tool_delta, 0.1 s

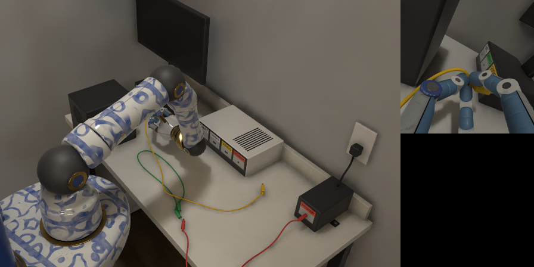R -125 921 1284, -59 16 79, 80 -1 60, 2, tips 0 -5 147, 9 6 147, -10 4 147. Base. Camera 1000, 3 61 79, 100 -4 0

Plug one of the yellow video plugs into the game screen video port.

R497501510498502502498t500507496i491494495m509497496 B500500500
